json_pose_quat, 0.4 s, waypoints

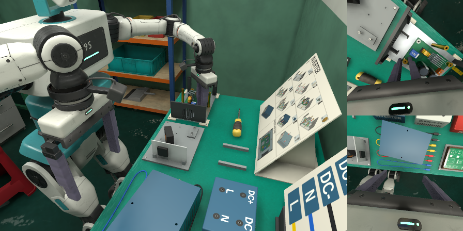R 356 -277 208, 0 0 -100, 0 -100 0, 128. L 430 294 38, 0 0 -100, -72 70 0, 23. Base. Camera 647 -531 579, -32 76 -57, 93 37 -3
{"right": {"position": [0.356, -0.277, 0.208], "rotation": [0.001, -1.000, 0.000, 0.000], "gripper": 0.128}, "left": {"position": [0.430, 0.294, 0.038], "rotation": [0.002, 0.390, -0.921, -0.002], "gripper": 0.023}, "base": [0.000, 0.000, 0.000]}

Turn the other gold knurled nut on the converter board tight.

{"left": {"rotation": [-0.001, 0.748, -0.663, -0.002]}}
